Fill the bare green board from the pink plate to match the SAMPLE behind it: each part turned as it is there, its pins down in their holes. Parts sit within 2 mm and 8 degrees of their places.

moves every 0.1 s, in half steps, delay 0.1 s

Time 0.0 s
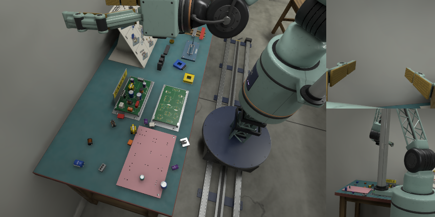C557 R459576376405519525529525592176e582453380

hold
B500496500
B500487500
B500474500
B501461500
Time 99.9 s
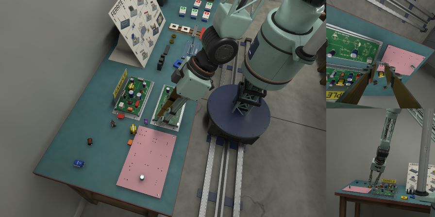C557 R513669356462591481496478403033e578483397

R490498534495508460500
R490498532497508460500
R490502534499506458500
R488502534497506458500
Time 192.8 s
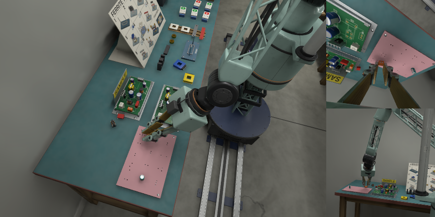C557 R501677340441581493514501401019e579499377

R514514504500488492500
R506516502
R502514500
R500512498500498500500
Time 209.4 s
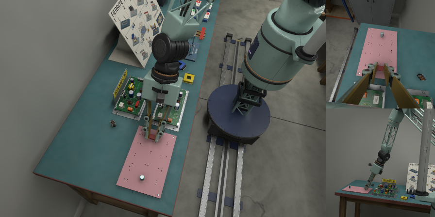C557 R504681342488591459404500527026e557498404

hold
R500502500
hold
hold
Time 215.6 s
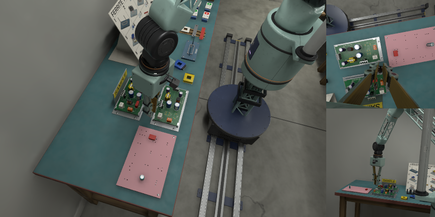C557 R503670363498600499447498415016e563492404

R582510523502464496500
R570516519502470496500
R554518513502476496500
R532520508502486496500
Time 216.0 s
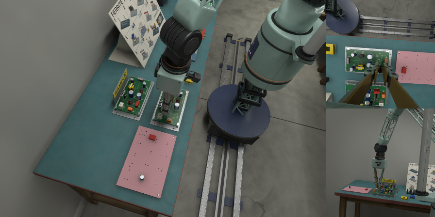C557 R519673367499600499469499405016e569487404

R514516504502494498500
R504510502
hold
R500500500
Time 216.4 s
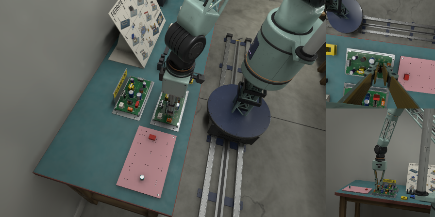C557 R522675368500600501473500404016e569488402

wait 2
R500506500
R500512500
R500514500
R500510500
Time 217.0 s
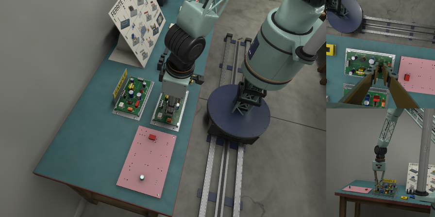C557 R522677368500600501473500404016e568489402

R500506500
R500506502
hold
R500502500
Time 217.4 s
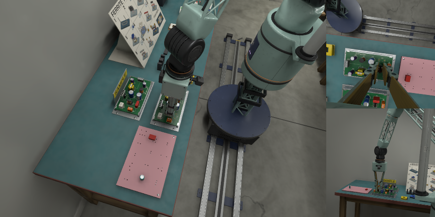C557 R522678368500600501473500404016e567490401

hold
hold
R500502500
R500504500498500500510
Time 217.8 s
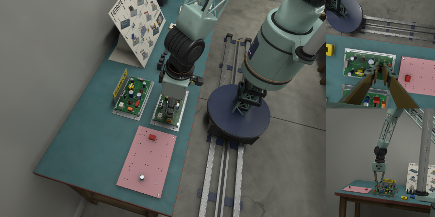C557 R522679368500600501473500404016e567490401

R500504500498500500507
R500502502500500500500
hold
hold
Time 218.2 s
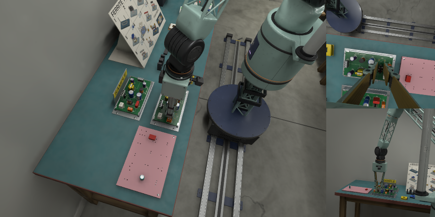C557 R522679368500600500473500404023e567490401

hold
R500490500
R500478500500500500530
R498460498498504500500
R496450494496508498500
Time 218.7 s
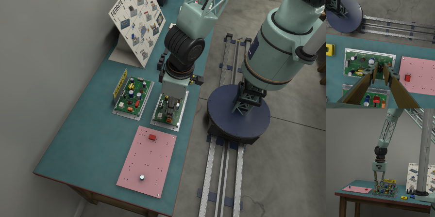C557 R522677368500600500473500404023e568489402

R490458488494520496500
R486478482490530492500
R484496478488534492500
R482498478488536492500
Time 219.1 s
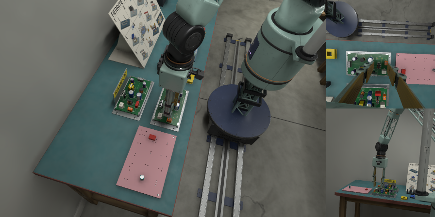C557 R521670366501600496461497408053e570485406

R484500478488536492500
R482502478486536492500
R484502478486536494500
R486502478486536494500
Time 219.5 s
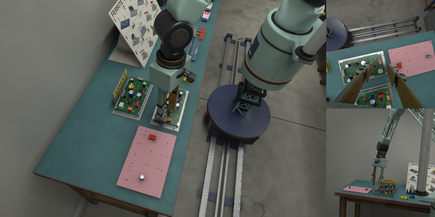C557 R517669362505599487439493421053e566486408

R486504478486536494500
R484506480486536494500
R484506480486536494500
R484504480486536494500
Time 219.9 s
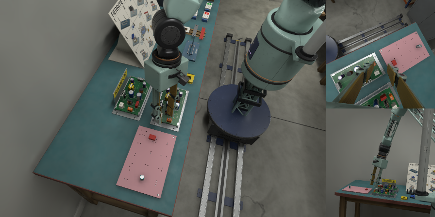C557 R514670357504597478420490441053e563488410

R486504478486534494500
R486504478486534494500
R486506478486536494500
R486506478486536494500
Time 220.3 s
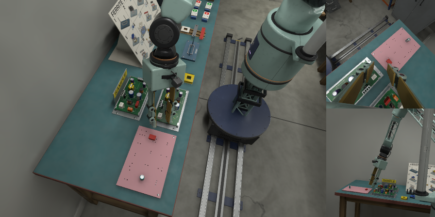C557 R511671353502595468407490464053e561490411

R486508478488536494500
R486510478488536494500
R486508478486536494500
R486508478486536494500
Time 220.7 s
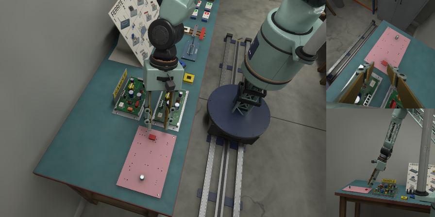C557 R508673349497592461401492489053e559492411

R486508478486536494500
R486510478488534494500
R488512482490528496500
R492510486492522498500
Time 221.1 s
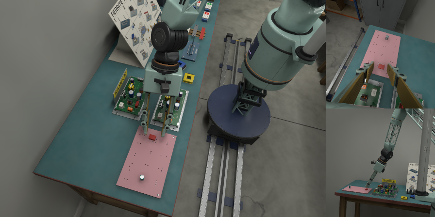C557 R506675344491589454401497515053e558494409

R496508490494516498500
R496506494
R498504496498504500500
R498502498
